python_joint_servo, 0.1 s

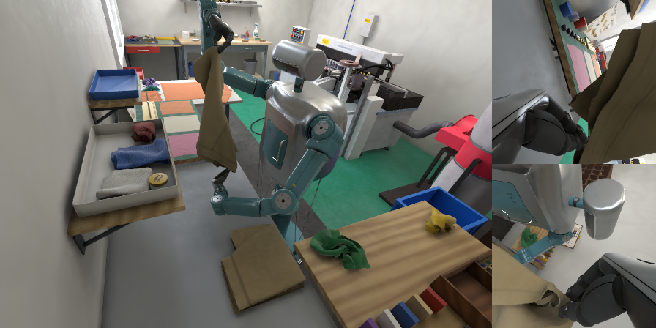R joints 107 25 -21 82 122 -103 -76, 377 -113 671, 49 67 -56, -82 58 -3, 0, tips 16 36 125, 21 50 126, 4 51 126. L joints 45 23 -67 67 137 -69 17, 361 -20 137, -77 -59 24, -43 75 50, 0, tips 12 -45 124, 21 -44 124, 5 -51 126. Torso joints 346. Base. Camera 667 834 860, -35 -73 -59, -92 38 7
right.servo_j([1.864, 0.430, -0.365, 1.437, 2.125, -1.790, -1.328])
right.gripper.move(0.000)
right.move_thumb(0.016, 0.036, 0.125)
right.move_index(0.021, 0.050, 0.126)
right.move_middle(0.004, 0.051, 0.126)
left.servo_j([0.793, 0.399, -1.164, 1.170, 2.397, -1.205, 0.297])
left.gripper.move(0.000)
left.move_thumb(0.012, -0.045, 0.124)
left.move_index(0.021, -0.044, 0.124)
left.move_middle(0.005, -0.051, 0.126)
torso.move(0.346)
base.move(0.000, 0.000, 0.000)

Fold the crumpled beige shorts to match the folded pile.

right.servo_j([1.865, 0.430, -0.364, 1.436, 2.125, -1.789, -1.328])
right.move_thumb(0.019, 0.072, 0.108)
right.move_index(0.019, 0.026, 0.113)
right.move_middle(0.005, 0.038, 0.119)
left.move_thumb(0.019, -0.077, 0.107)
left.move_index(0.018, -0.026, 0.113)
left.move_middle(0.005, -0.039, 0.119)
